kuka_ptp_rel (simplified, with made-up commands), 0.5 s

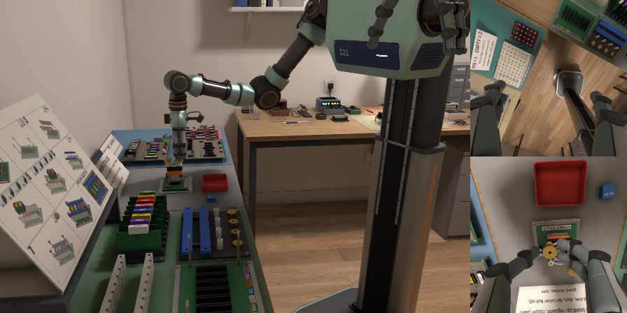R joints 22 23 83 22 -105 -69, 522 -387 113, 0 0 -100, 40 92 0, 26, tips 0 -23 146, 12 21 147, -12 21 146. L joints -2 146 113 -36 69 -77, 411 362 495, 0 0 -100, 0 -100 0, 126, tips 0 75 145, 12 -74 147, -12 -74 147. Torso joints 806. Base. Camera 948 782 526, -45 -83 -33, -88 48 0

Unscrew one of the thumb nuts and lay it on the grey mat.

R: PTP_REL {A1 -0.39, A2 -0.15, A3 0.72, A4 -0.27, A5 -0.20, A6 60.13}
R: GRIP(26.1)
